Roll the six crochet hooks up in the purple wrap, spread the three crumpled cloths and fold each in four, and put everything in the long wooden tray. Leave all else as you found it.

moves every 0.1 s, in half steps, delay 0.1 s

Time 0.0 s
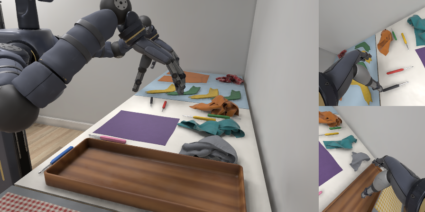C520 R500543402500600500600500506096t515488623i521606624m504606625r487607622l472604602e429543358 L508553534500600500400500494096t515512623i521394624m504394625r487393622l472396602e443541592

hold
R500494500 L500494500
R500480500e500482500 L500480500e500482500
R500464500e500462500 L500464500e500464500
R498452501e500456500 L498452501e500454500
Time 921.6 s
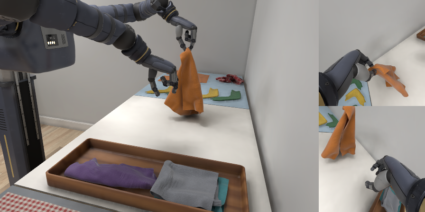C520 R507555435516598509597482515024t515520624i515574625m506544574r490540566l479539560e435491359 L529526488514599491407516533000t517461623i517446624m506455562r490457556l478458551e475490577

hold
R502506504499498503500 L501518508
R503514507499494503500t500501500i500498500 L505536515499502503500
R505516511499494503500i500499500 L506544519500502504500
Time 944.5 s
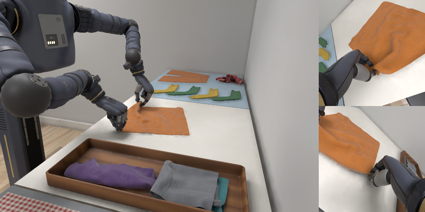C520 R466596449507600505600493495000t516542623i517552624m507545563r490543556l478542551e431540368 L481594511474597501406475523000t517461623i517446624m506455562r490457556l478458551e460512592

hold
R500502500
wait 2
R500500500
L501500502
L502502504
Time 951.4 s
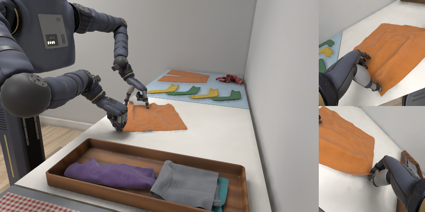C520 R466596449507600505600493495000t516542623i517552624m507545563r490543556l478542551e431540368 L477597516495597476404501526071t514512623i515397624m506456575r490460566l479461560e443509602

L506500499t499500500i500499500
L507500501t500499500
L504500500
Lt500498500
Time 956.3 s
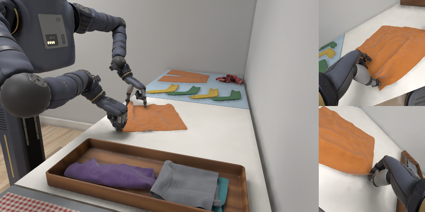C520 R466596449507600505600493495000t516542623i517552624m507545563r490543556l478542551e431540368 L475596516500597475404507527052t516499625i515407626m506456574r490460566l479461559e441509603

L493506503t499497499i500502499r500500501
L493506503t499499499i500505500
L493506503t499495499i500505500
L492506501i500506500
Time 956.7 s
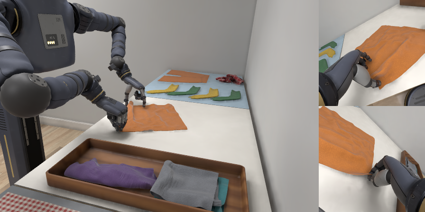C520 R466596449507600505600493495000t516542623i517552624m507545563r490543556l478542551e431540368 L474596517500597475404507527048t516496624i515411625m506456574r490460566l478461560e441508603

L492504501t499495500i500505500
L493504503t499494500i500505500
L495504502t499496500
L494506501t499491500i500508500m500500498r500500498l501500499
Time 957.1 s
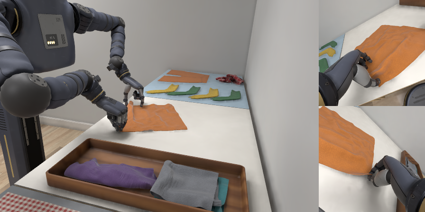C520 R466596449507600505600493495000t516542623i517552624m507545563r490543556l478542551e431540368 L473596517500597475404506526039t516490624i515417625m506456574r490460566l478461560e440508604

L494506501t499488499i501512499m500500497r500500497l501500497
L494506501501500502500t500483498i501516498m500500497r500500497
L496506502502500504500t500486499m500500497r500500497l501500497
L498506501502500505500t500486498i501512498m500500497r500500497l501500498
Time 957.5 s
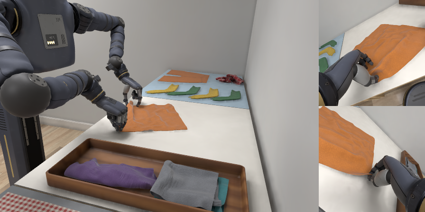C520 R466596450507600505600493495000t516542623i517552624m507545563r490543556l478542551e431540368 L471597518497597476404504527015t517474623i516433624m506456570r490460562l479461556e440508604

L496504502501500508500t500489498i501510498m500500497r500500497l501500498
L498504501501500508500t498508502i499492502m500500502r500499504l500501502
L502502499502500505500t498516503i499486503m500499504r500499504
L504502498502500504500t497520503i498486502
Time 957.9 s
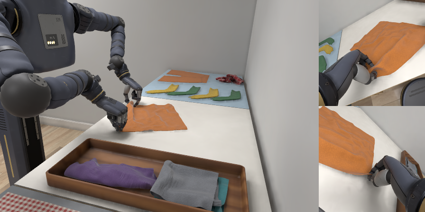C520 R466596449507600505600493495000t516542623i517552624m507545563r490543556l478542551e431540368 L471597518492597477404499527020t516478624i516430625m506456572r490459565l479462558e440508604

L504504498t498515502i499491501m500500502r500500502l500500502
L504506500t499513500i499489500m500501502
L504506500i499491501
L504506500t499509499i499488500l500499501
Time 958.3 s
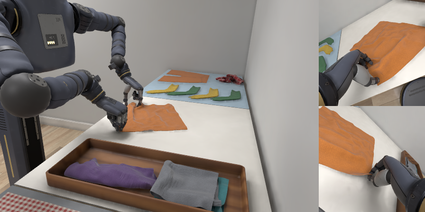C520 R466596449508600505600493495000t516542623i517552624m507545563r490543556l478542551e431540368 L472596517492597477404499527038t515492625i515422625m506457574r490460566l479462559e440508604

L506506499t499507499i499488500
L508506499t501500500i499488500
L506506499t501498500i500488499
L506506499t501496500
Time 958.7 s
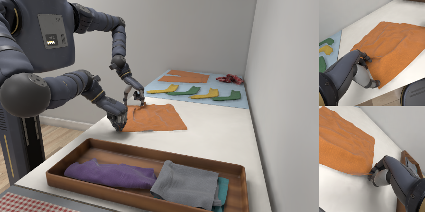C520 R466596449507600505600493495000t516542623i517552624m507545563r490543556l478542551e431540368 L473597517493597477404499527046t515495624i515411625m506457574r490460566l479461560e441508603

L506506499501498502500t500498500i500496500
L505506498t500499500i500501500
L506506499t500502501i500502501
L506506499t500503500
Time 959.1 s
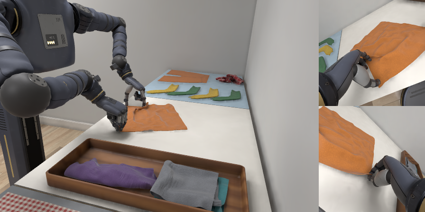C520 R466596449508600505600493495000t516542623i517552624m507545563r490543556l478542551e431540368 L474597517493597477403499526047t516495624i515410625m506457574r490460566l479461560e442509603

L506506499t499504500i500499501
L506506499t499505500i500496500
L506506499t499505500i499494500
L506506499t500504500i500493500
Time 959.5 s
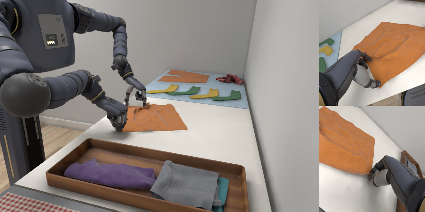C520 R466596449507600505600493495000t516542623i517552624m507545563r490543556l478542551e431540368 L475597517493597477403499526052t515499624i515409626m506457574r490460566l479461560e442509603

L504506500t500504500i499492499
L504506500t500505500i499492499
L505506498t500508499i499491498
L505506498501498502500t500507499
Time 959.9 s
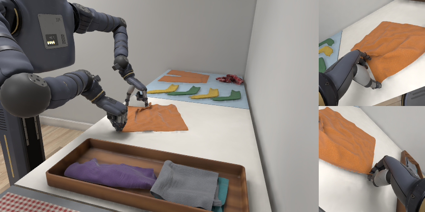C520 R466596449507600505600493495000t516542623i517552624m507545563r490543556l478542551e431540368 L477597516493597477403499526064t515506624i515398625m506457574r490460566l479461560e443509602

L505504498t500506499i500493498
L506504499t500502500
Lt500499500
L502502499i500501500
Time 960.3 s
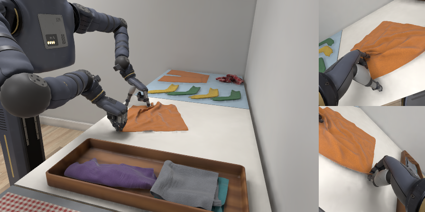C520 R466596449507600505600493495000t516542623i517552624m507545563r490543556l478542551e431540368 L478597516493597477403499525070t515509624i515392623m506457574r490460566l479461560e444510602

Lt500493502i500505502
Lt500488503i500512504m500500497r500500497l500500498
Lt500501500i500506502m499500500r499500500l501500500
Lm500500501
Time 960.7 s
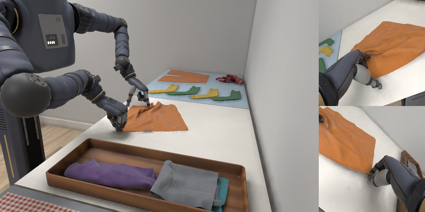C520 R466596449507600505600493495000t516542623i517552624m507545563r490543556l478542551e431540368 L478597516493597477403499525061t515503626i515398625m506457573r490460565l479461559e444510602

Lt500507498i500502501r500500501l500500501
hold
Lt500501500
hold
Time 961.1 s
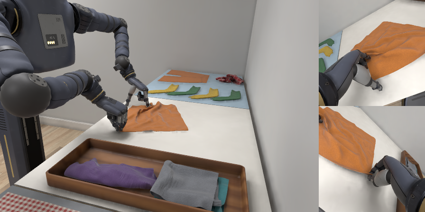C520 R466596449507600505600493495000t516542623i517552624m507545563r490543556l478542551e431540368 L478597516493597477403499525067t515510624i515398625m506457575r490460566l478461560e444510602

hold
L499494503t500496501i500502501
L499486503500500500500t500492502i500506502m500500498r500500499l500500499
L503480501t500487503i500511503m500500497r500500497l501500497
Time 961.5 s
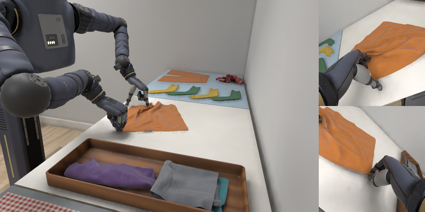C520 R466596450507600505600493495000t516542623i517552624m507545563r490543556l478542551e431540368 L478595516493597477403499525060t515504625i515402626m506457574r490460565l478461559e443509603

L504480500499500498500t500499500i500500499m499500500r500500501l501500500
L507482501501498497500t500501499i500498499m500500501
L511484504504496498500t500504498i500497498r500500502l500500502
L518484505504494498500t500500499i500502500
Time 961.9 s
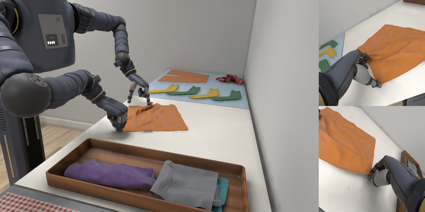C520 R466596450507600505600493495000t516542623i517552624m507545563r490543556l478542551e431540368 L480591517495597478403500523058t515503625i515404626m506457574r490460566l479461560e441507603

L524484505502494499500t500498499i500504499
L529484507502494499500t500496500i500504500
L534486507504494498500t500496500i500504500
L536488508504494498500t500495500i500504500
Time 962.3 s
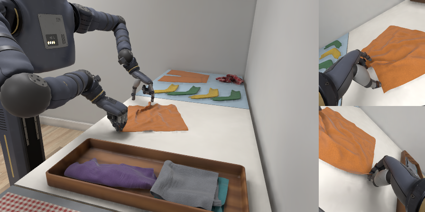C520 R466596450507600505600493495000t516542623i517552624m507545563r490543556l478542551e431540368 L486588518497598480402501519052t515499625i515409626m506457574r490460566l479461560e442507603

L538490507504496498500i500505500
L536492506504496498500t500496500
L536496506504494498500t500496500i500505500
L537498505504494498500t500496500i500505500
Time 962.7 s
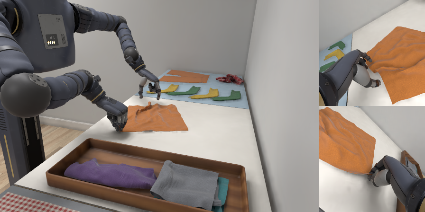C520 R466596450507600505600493495000t516542623i517552624m507545563r490543556l478542551e431540368 L494587520498598482401501515045t515495625i516414625m506457574r490460566l479461560e444507602

L537500505505494498500t500496500i500505500
L538502503505496498500t500496500i500505500e526500489
L543502503504496498500t500492500i500505500
L545502502504496500500t500496500i500505500
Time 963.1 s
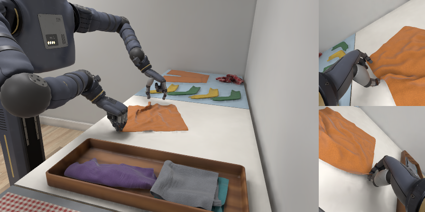C520 R466596449507600505600493495000t516542623i517552624m507545563r490543556l478542551e431540368 L503587521500599485401502512036t515489625i516420625m506457574r490460566l479461560e449508600

L541506504504494500500t500493500i500505500
L538506503504494498500t500497500i500504500
L536508502505496498500t500493500i500505500
L530508500506496499500t500496500i500505500
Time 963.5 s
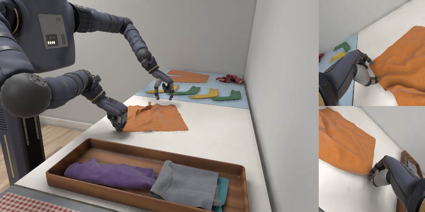C520 R466596450507600505600493495000t516542623i517552624m507545563r490543556l478542551e431540368 L512589522501599490400502508025t515482625i516427626m506457574r490460566l479461560e454509597

L524510500504496500500t500496500i499505500
L518516501504496498500t500496500i500504500
L513524499t500496500i500505500
L508528499503498501500t500495500i500505500
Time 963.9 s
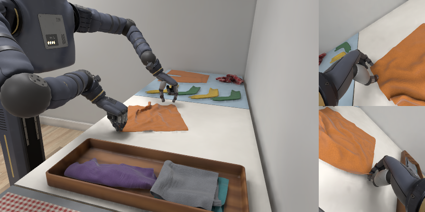C520 R466596450507600505600493495000t516542623i517552624m507545563r490543556l478542551e431540368 L516593522501600492400502506018t515477625i515432626m506457574r490460566l479461560e458511594

L506526499503498501500t500495500
L504520500502498499500t500495500
L500512500t500497499i500504499
L498508501t500492498i501510498m500500498r500500498l500500498
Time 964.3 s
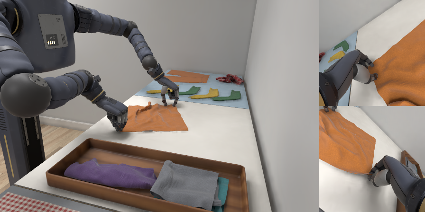C520 R466596450507600505600493495000t516542623i517552624m507545563r490543556l478542551e431540368 L517596522501600493400502505011t515472624i515436625m506457574r490460566l479461560e459513592

L502506499t500498499i500502499m499500500r499500500l500501500
L511504495500502500500t500494499i501504499m500500499r500500499l500500499
L519502489500506500500t501491498i501506498m500500497r500500497l501500497
L524502485500508500500i501508498l501499497
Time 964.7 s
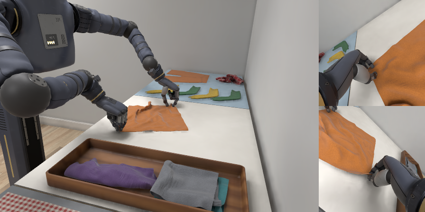C520 R466596449507600505600493495000t516542623i517552624m507545563r490543556l478542551e431540368 L519597521501600493400502506002t516466623i516442624m506456572r490460565l479461558e461514591

L526502484500506500500t500494499i500505499m500500497r500500497
L526500484500506500500t500500501i500500501m500500497r500500497l501499498e520496485
L524500485500508500500t499502501i499498501m500500497l500500498
L524500485500508500500m500500497r500499497l500500498
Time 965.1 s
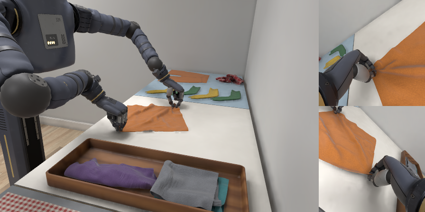C520 R466596449507600505600493495000t516542623i517552624m507545563r490543556l478542551e431540368 L524597517501600493401502512000t516463623i517446624m506456568r490460561l479460555e465513588

L521502484500506500500i500498501m500500499r500499499l500499499
L521502484499506498500t500502501i500498501m500500501r500499500l500500501
L521502484499508498500i500497501m500500502r500500502
L521502484500508500500t500502501m500500503r500500503l500501502
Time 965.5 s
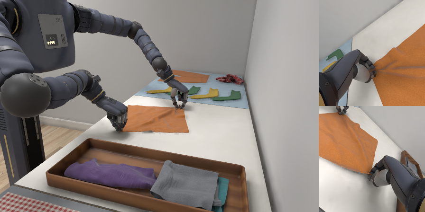C520 R466596449508600505600493495000t516542623i517552624m507545563r490543556l478542551e431540368 L529597514501600492402502517000t515465623i517444625m507456568r490459560l479460555e468514585

L521502484500508500500m500500503l500500502
L521504482500508500500r500500502
L519504483500508500500m500500502r500500502l501500502
L519504483500508500500
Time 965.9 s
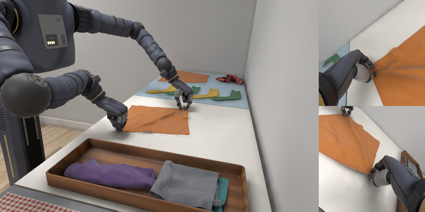C520 R466596449507600505600493495000t516542623i517552624m507545563r490543556l478542551e431540368 L534597510500600492403502524002t515466624i516442625m507456571r490459564l479460557e471514582

L517504484500508500500
L511504491i499499500m500500501
Lt500501500
Lr500500501
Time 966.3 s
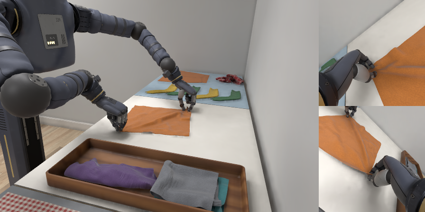C520 R466596450507600505600493495000t516542623i517552624m507545563r490543556l478542551e431540368 L536597508500600492404502527003t515467624i516441625m507456572r490459565l479460558e473514579

Ll500500501
Lm500500501
R497500499t500508497i501492497m500500502r500499502l500499501 Lt500501501i500498501
R496500500t500498500i500502500m500499504r500499504l501499503 L498502501t500504501i499495501r500501501
R494502501t499492501i499508501m500499509r500497507l501497506 Lt500506500i499493500m500500501l500501501
R494502501t499491502i499509502m500499506r500498508l501498507 L498500501t500505500i499495500
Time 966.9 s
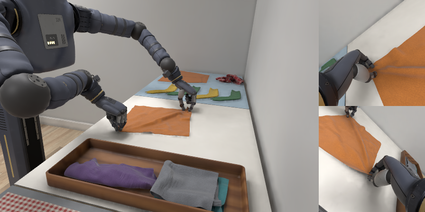C520 R465596449507600505600493495000t516539623i516555624m507544567r490541560l479540554e430540368 L536596508500600492404502527007t515469624i515438625m507456573r491460566l479461559e473514580

R494500501t499489501i498511501 L499496503t500506500i499494500
R494500501i499506501m500500502r500500502 L501492502t500506500i500496500
R494500501t500490501i499505500r500500501l500500501 L501486502t500504500
R493502499t500491501i500503500m499500502 L501484502i500498500
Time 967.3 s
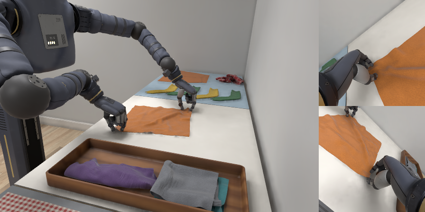C520 R463596450507600505600493495011t515528624i515565626m507544572r490540565l479539559e430540368 L536594508500600492404502527016t515476624i515432625m507456574r491460566l479461560e472513580

R493502499t500489501i500505500m499500502r500500501 L501482502
R493500499t500491500i500503500 L499482503t500502500i500497500e498486505
R496492500t500489500i500504500m500500502 L495480509500498500500i500498500e495484509
R497482499500498500500t500492500i500504500 L490478513t500503500i500497500
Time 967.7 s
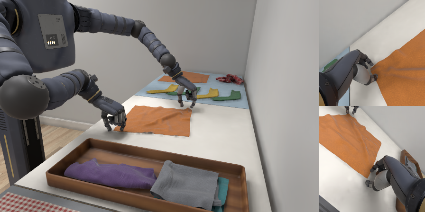C520 R462595449507600505600493495023t515518624i515569625m506544574r490540566l479539559e430541367 L535590510500600492403502526019t514477624i515429625m507456574r491460566l479461560e471511582

R499474498t500499500 L485476520500498500500
R500474496t500502500i500504500e508480494 L476476526500496500500t501503500i500497500
R509472492501502502500t500503500 L469476529500496500500
R522472486501504502500t500501500i500503500 L467478530500496500500t500503500i500497500
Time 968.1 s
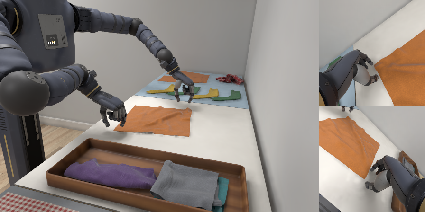C520 R463590448507600505600493495025t515519624i515573626m506544575r490540566l479539559e431537366 L531586514500600492403502524023t515480624i515427625m507456574r491460566l479461560e466508588

R539472479501506502500 L466484526
R552472473502506504500t500498500i500503500 L465490524500496500500t500503500i500498500
R558478472502504504500 L463496521
R561486475502504504500t500498500e503472488 L464500518501494502500i500498500
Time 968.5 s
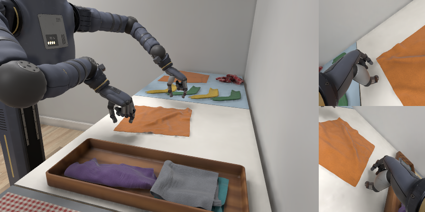C520 R473584443505600506600496492027t515518624i515576626m506544575r490540566l479539559e431531363 L523583520501600492402502521027t515482624i515424625m507456574r491460566l479461560e459507594

R561492480501504502500e509476496 L463502516501494502500
R559498485501504502500t500498500i500502500e510486502 L463504514500494500500t500502500i500498500
R561504489501504502500e512492508 L459506516500494500500
R559508490501504502500e514494511 L460508513500494500500
